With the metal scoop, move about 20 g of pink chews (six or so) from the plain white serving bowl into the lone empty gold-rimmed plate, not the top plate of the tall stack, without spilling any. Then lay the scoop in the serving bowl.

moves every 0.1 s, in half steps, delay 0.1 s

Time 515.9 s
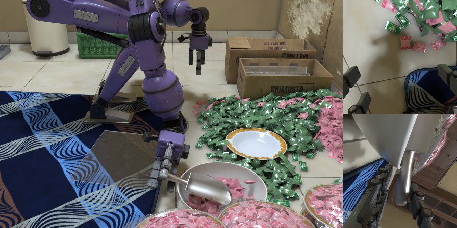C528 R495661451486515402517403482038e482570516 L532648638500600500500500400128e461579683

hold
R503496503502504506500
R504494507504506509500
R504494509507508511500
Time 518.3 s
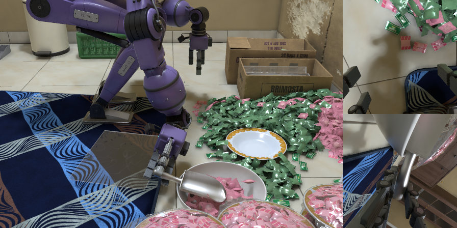C528 R492658454476518405528407475020e481567511 L532648638500600500500500400128e461579683

R500500500
hold
hold
hold
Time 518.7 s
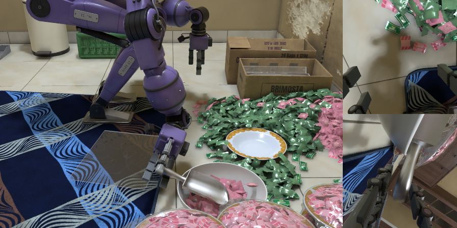C528 R492659454475518405528407475038e481567512 L532648638500600500500500400128e461579683

R502500499499500498500
R506502498497500495500
R510506499496500491500
R513508501495502489500
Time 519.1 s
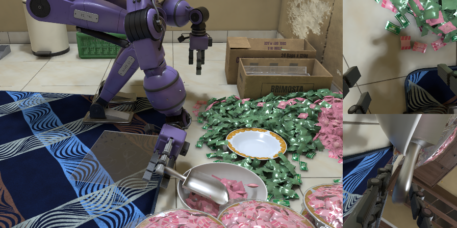C528 R492659454476518405527407476038e481567512 L532648638500600500500500400128e461579683

R513506501495502489500
R511504501493500489500
R511504501496500491500
R506504500497500495500
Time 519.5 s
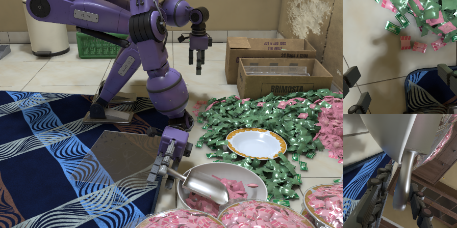C528 R495660454476516404519404480038e484570517 L532648638500600500500500400128e461579683

hold
hold
hold
hold
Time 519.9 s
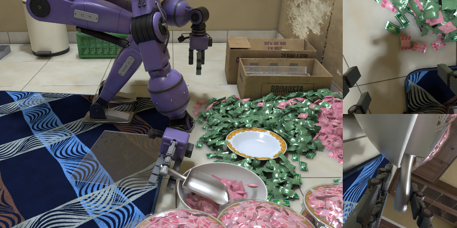C528 R496660454477515404516403481038e485571518 L532648638500600500500500400128e461579683

hold
hold
hold
hold
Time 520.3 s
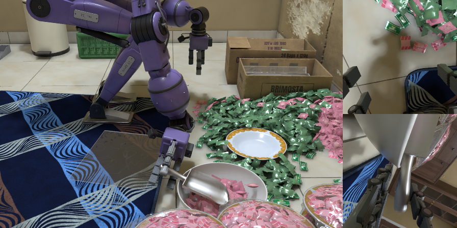C528 R496660454477515404516403481038e485571518 L532648638500600500500500400128e461579683

hold
hold
hold
hold
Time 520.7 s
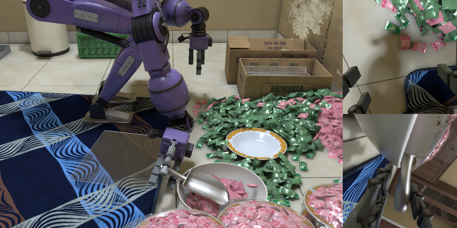C528 R496660454477515404516403481038e485571518 L532648638500600500500500400128e461579683

hold
hold
hold
hold
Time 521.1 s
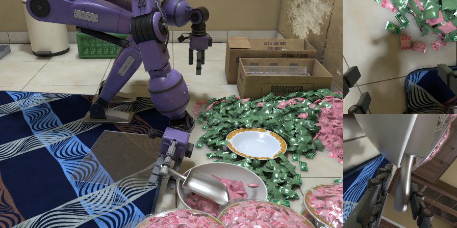C528 R496660454477515404516403481038e485571518 L532648638500600500500500400128e461579683

hold
hold
hold
hold
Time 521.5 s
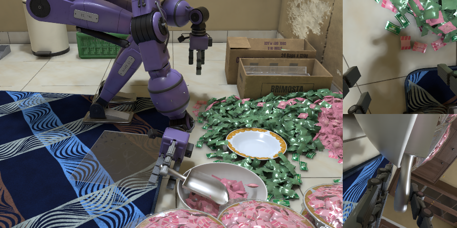C528 R496660454477515404516403481038e485571518 L532648638500600500500500400128e461579683

hold
hold
hold
hold
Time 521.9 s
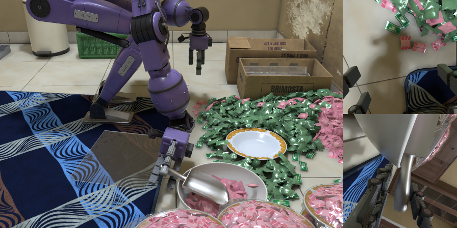C528 R496660454477515404516403481038e485571518 L532648638500600500500500400128e461579683

hold
hold
hold
hold
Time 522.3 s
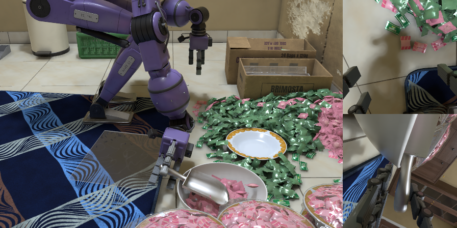C528 R496660454477515404516403481038e485571518 L532648638500600500500500400128e461579683

hold
hold
hold
hold
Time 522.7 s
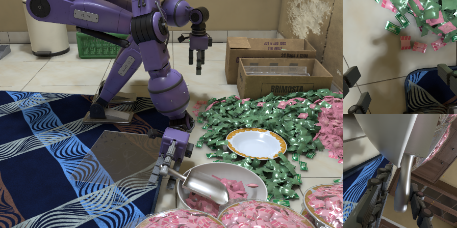C528 R496660454477515404516403481038e485571518 L532648638500600500500500400128e461579683

hold
hold
hold
hold
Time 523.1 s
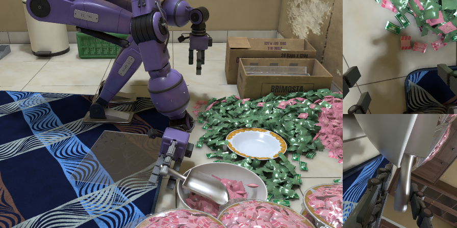C528 R496660454477515404516403481038e485571518 L532648638500600500500500400128e461579683

hold
hold
hold
hold
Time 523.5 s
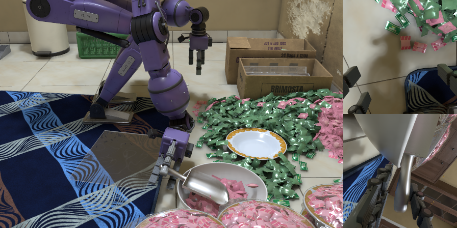C528 R496660454477515404516403481038e485571518 L532648638500600500500500400128e461579683

hold
hold
hold
hold
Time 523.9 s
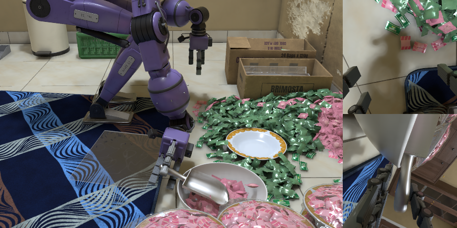C528 R496660454477515404516403481038e485571518 L532648638500600500500500400128e461579683

hold
hold
hold
hold
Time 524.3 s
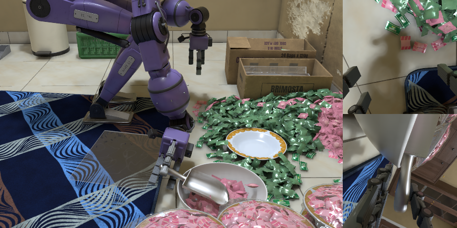C528 R496660454477515404516403481038e485571518 L532648638500600500500500400128e461579683

hold
hold
hold
hold
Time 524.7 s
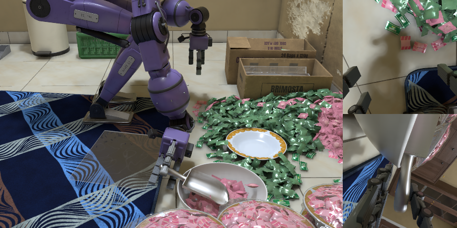C528 R496660454477515404516403481038e485571518 L532648638500600500500500400128e461579683

hold
hold
hold
hold
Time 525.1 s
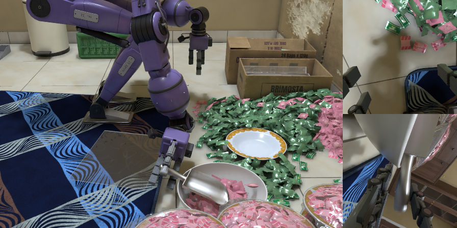C528 R496660454477515404516403481038e485571518 L532648638500600500500500400128e461579683

hold
hold
hold
hold
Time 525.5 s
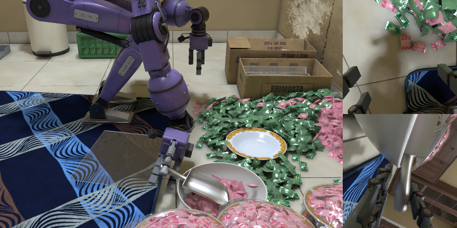C528 R496660454477515404516403481038e485571518 L532648638500600500500500400128e461579683

hold
hold
hold
hold
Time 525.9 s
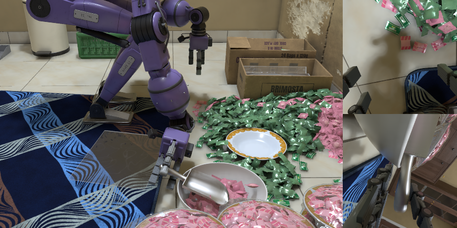C528 R496660454477515404516403481038e485571518 L532648638500600500500500400128e461579683

hold
hold
hold
hold
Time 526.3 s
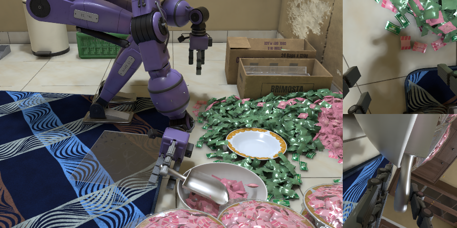C528 R496660454477515404516403481038e485571518 L532648638500600500500500400128e461579683

hold
R504500507502508499500
R509500512502514499500
R512500515501516498500
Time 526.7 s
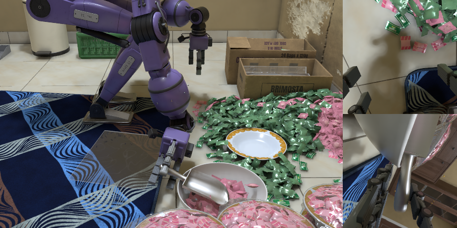C528 R496660455474515405516403480038e485571518 L532648638500600500500500400128e461579683

R510498516501516498500
R510498516502514499500
R508500514502512499500
R502500508
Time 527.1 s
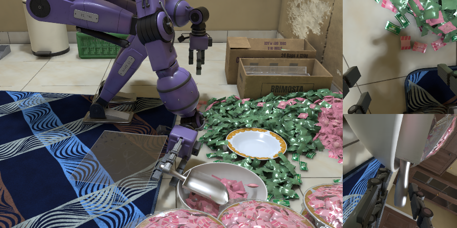C528 R498660458464517408512403477038e490571520 L532648638500600500500500400128e461579683

hold
hold
R500500500500500500462
hold
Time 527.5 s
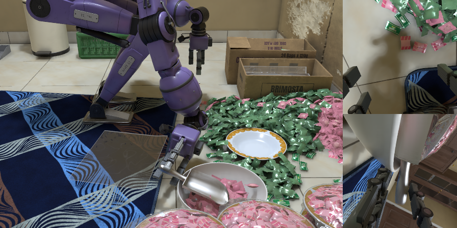C528 R499660459461517409511403477038e491572521 L532648638500600500500500400128e461579683

hold
hold
hold
hold
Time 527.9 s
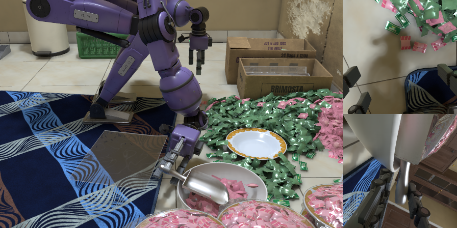C528 R499660459461517409511403477024e491572521 L532648638500600500500500400128e461579683

R500498500
R499486498
R498470494502500499500
R498462492503498497500
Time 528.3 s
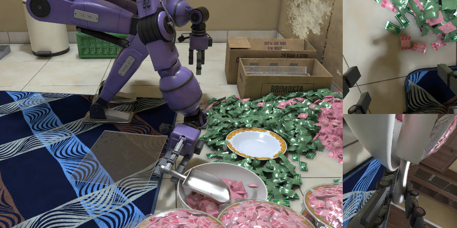C528 R499659459461518409511404476019e489571519 L532648638500600500500500400128e461579683

R498460492503498497500
R496460491508496498500e472458439
R497462488512494497500e473450437
R495466487514494496500
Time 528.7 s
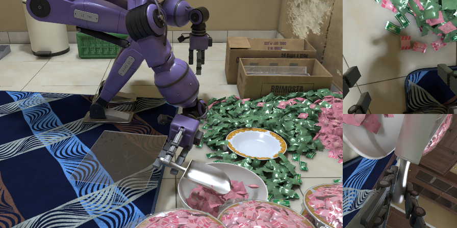C528 R498651458464523410511405472019e482562505 L532648638500600500500500400128e461579683

R496472485516494498500
R498478484518492497500
R498482484520492497500
R498482484520492497500
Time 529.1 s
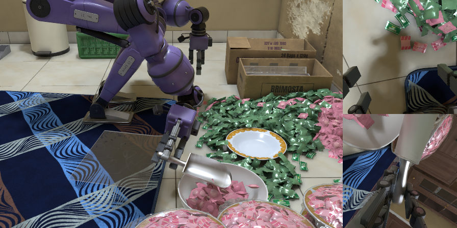C528 R498645455469535411511409461019e476551493 L532648638500600500500500400128e461579683

R500482484520494499500
R501486487518494499500
R502490491514496498500
R501494496
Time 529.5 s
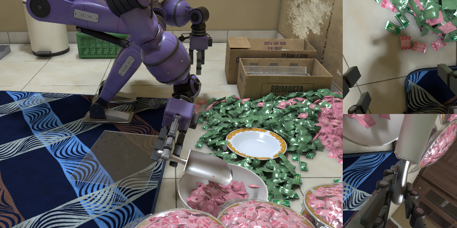C528 R497641452474548416513416448019e473539485 L532648638500600500500500400128e461579683

hold
hold
hold
hold
